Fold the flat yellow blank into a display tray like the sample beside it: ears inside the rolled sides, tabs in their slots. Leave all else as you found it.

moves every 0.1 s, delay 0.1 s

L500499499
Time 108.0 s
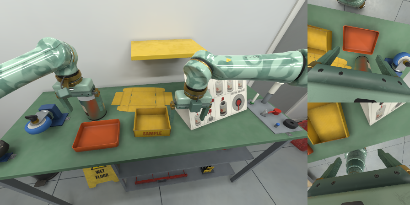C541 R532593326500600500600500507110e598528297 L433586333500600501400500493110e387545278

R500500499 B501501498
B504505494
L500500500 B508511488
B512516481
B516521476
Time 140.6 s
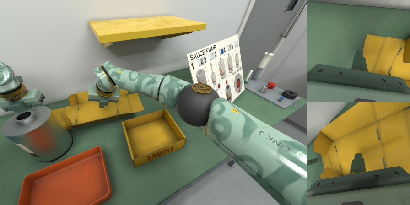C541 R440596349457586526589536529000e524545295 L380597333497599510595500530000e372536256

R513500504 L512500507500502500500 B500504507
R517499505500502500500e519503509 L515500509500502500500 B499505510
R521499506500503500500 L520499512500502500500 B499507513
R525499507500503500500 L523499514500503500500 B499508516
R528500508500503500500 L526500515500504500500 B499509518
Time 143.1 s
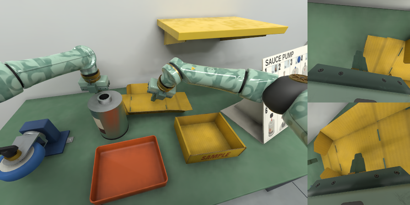C541 R499596362464586536593536506000e578543302 L437597361499599510600500506000e409536289

R502502500499497499500 L500504494499498500500
R504505501498494498500 L500508489498497500500
R504508501 L500510491
R502510500 L500510496
R501512500 L500509499500499500500
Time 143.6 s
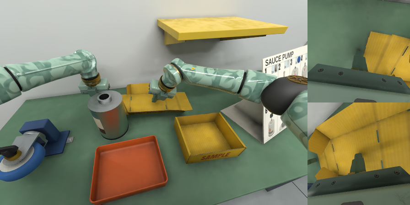C541 R500599362464588532593534510000e578544303 L437601358499600509600500508000e407537288

R500513500 L500507499
R500511499500500499500
hold
hold
R500506499 L505503500
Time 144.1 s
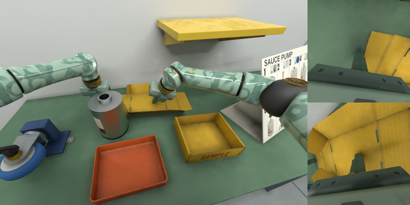C541 R500600363464587534593534511000e578546303 L437602359499600509600500509000e407538289

R500503500 L509502501
R500502500 L511501501
L510500501
L506494501
L506488500
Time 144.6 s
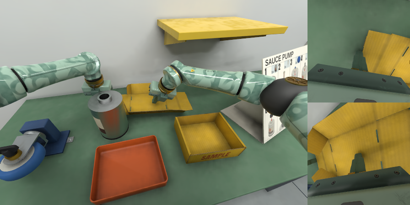C541 R500600363465588533594534511000e578545303 L440602358498600509600501509000e409538289

L507482500
L509481500
L511482501
L512483501
L513484501
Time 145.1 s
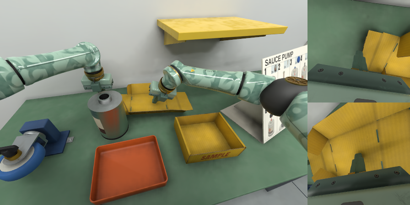C541 R500600363465588533594534511000e578545303 L442593359498600509600501509000e410534289

L512487501
L500500500e500497500
L487513499
L482521499
L484523498
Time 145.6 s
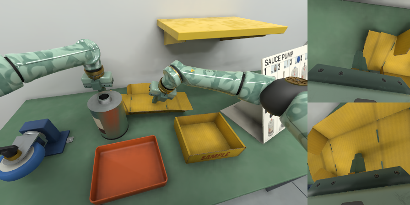C541 R500600363465588533594534511000e578545303 L442593359499600509600500509000e410532289

L492521499
L499517500
L505509500
L507502500500500498500
L506492500501500492500
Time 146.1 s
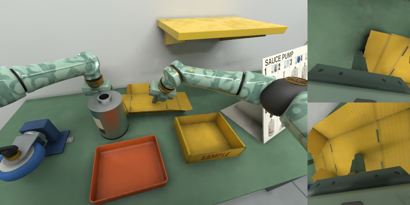C541 R500600363465588533593534511000e578545303 L440602358499600509600500509000e408538289

L506485500502500485500
L507481501502500482500
R499503499 L508481501501500481500
R499507499 L511480501501500480500e487502492
R499510499 L515479501502500480500e489502494
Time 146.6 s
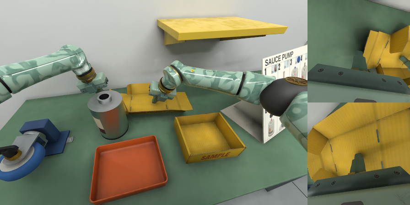C541 R500600363465588533593534511000e578545303 L444594359528595511595471509000e402539286

R500510499 L519477502502500481500e492503495
L521477502502500482500e495504498
L525478503501500486500
L529481503500500492500
L533485504
